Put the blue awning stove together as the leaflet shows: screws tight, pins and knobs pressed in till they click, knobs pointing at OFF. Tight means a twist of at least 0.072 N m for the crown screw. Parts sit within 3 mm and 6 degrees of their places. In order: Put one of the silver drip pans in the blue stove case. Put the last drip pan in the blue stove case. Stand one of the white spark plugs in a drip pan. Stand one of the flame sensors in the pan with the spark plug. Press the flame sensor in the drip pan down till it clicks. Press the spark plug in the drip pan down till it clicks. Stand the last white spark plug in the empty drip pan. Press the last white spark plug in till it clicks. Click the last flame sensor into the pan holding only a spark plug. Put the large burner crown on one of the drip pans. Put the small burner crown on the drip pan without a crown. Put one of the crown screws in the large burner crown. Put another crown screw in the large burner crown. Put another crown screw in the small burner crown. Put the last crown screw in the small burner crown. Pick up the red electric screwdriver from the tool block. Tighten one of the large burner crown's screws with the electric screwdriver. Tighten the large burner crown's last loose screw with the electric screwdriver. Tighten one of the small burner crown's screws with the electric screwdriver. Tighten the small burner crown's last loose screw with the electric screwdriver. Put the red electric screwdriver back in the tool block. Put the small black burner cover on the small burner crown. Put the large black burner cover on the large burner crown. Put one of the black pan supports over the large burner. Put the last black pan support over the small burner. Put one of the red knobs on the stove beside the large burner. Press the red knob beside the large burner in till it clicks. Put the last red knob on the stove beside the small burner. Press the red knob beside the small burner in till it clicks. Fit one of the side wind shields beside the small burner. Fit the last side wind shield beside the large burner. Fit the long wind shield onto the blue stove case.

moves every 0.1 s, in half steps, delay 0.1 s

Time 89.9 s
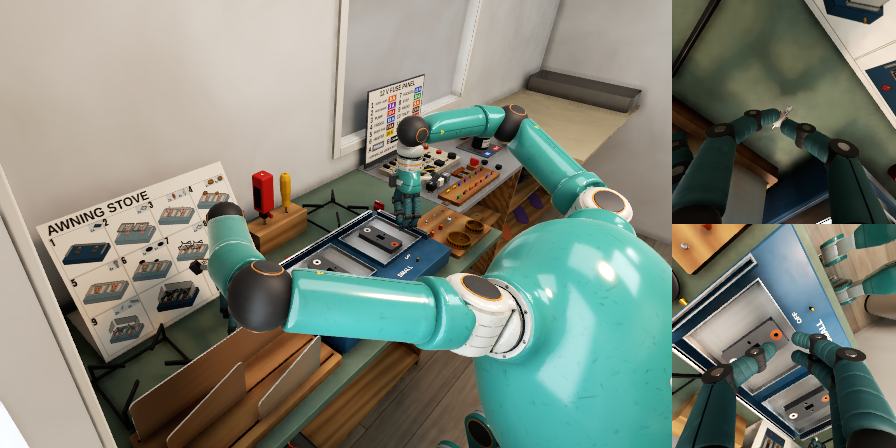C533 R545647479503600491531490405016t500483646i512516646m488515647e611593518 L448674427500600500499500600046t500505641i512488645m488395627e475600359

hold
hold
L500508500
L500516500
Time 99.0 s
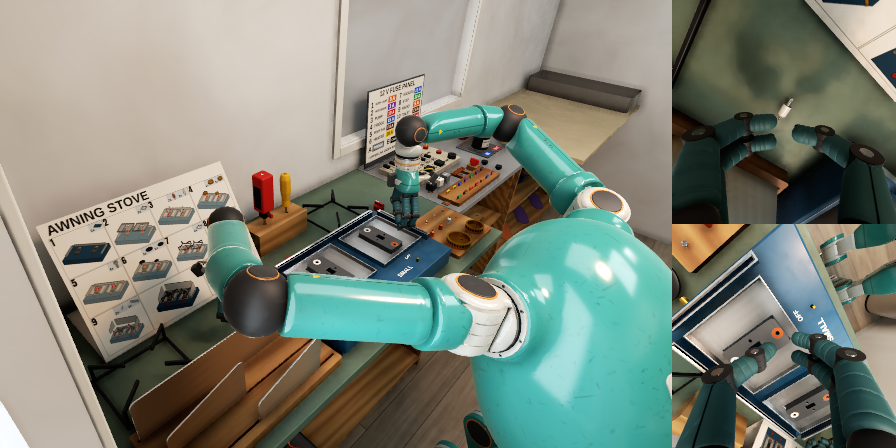C533 R544647479503600491531490405016t500483646i512516646m488515647e610593518 L448675426500600500510500599014t500517630i512485631m488485630e474600357

L502532498
L502536498
L500532500
L500526500
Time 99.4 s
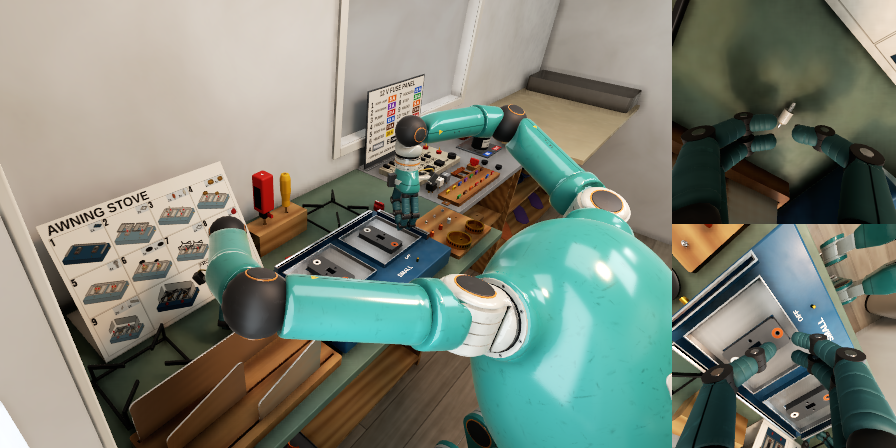C533 R544647479503600491531490405016t500483646i512516646m488515647e610593518 L449681426500600500510500599014t500517630i512485631m488485630e473602357

L500520500
L500512500
hold
hold
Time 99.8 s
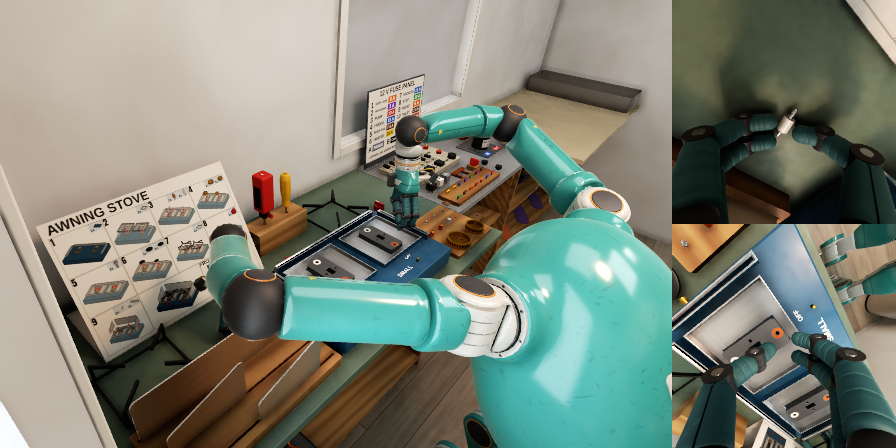C533 R544647479503600491531490405016t500483646i512516646m488515647e610593518 L449685426500600500510500599014t500517630i512485631m488485630e473603358

hold
L500502500
hold
L500502500
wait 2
Lt500495500i500505500m500505500
hold
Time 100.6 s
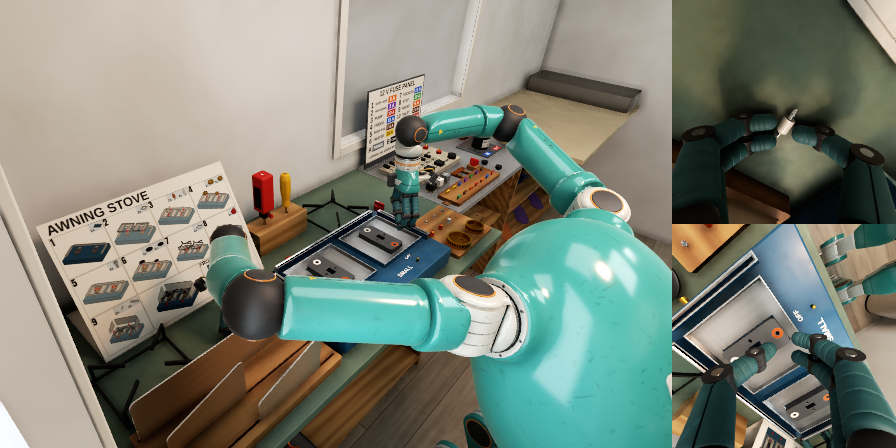C533 R544647479503600491531490405016t500483646i512516646m488515647e610593518 L449685426500600500510500599014t500516630i512485631m488485630e473604358

Lt500495500i500505500
Lt500499500i500505500m500505500
Lt500500499i500501499m500501500
Lt500499498i500501499
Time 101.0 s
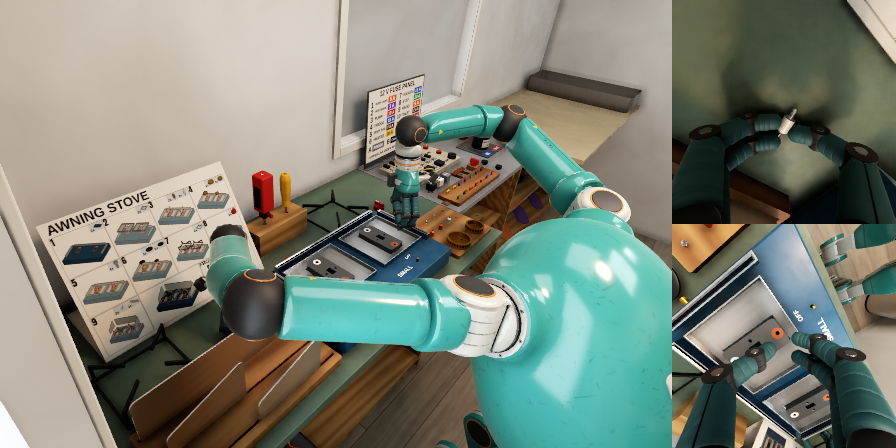C533 R544647479503600491531490405016t500483646i512516646m488515647e610593518 L449685426500600500510500600006t500513630i512490631m488490631e473604358

hold
Lt500497499i500502499m500501499
hold
hold
